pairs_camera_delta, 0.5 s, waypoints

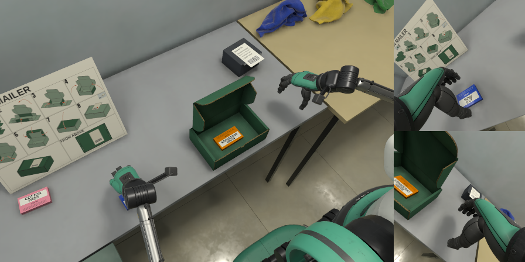R 330 -115 1078, -9 48 87, -68 -67 29, 78, tips 15 0 125, 21 93 125, 4 93 125, -12 94 122, -27 92 108. L -191 172 947, -3 51 86, 59 70 -39, 82, tips 14 2 124, 21 -95 126, 4 -95 126, -13 -96 122, -27 -94 107. Base. Camera 1777, 2 -52 -85

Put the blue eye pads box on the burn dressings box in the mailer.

R: position x=+0 y=+0 z=+0 rotation rx=+0.1 ry=+0.1 rz=-0.1 thumb thumb_x=+0 thumb_y=+0 thumb_z=+0 index index_x=+0 index_y=+0 index_z=+0 middle middle_x=+0 middle_y=+0 middle_z=+0 ring ring_x=+0 ring_y=+0 ring_z=+0 little little_x=-1 little_y=+3 little_z=-1 | L: position x=-10 y=+3 z=-1 rotation rx=+0.1 ry=-0.4 rz=-0.3 thumb thumb_x=+0 thumb_y=+0 thumb_z=+0 index index_x=+0 index_y=+0 index_z=+0 middle middle_x=+0 middle_y=+0 middle_z=+0 ring ring_x=+0 ring_y=+0 ring_z=+0 little little_x=-1 little_y=-2 little_z=-1 | base forward=+0 left=+0 turn_left=+0.0
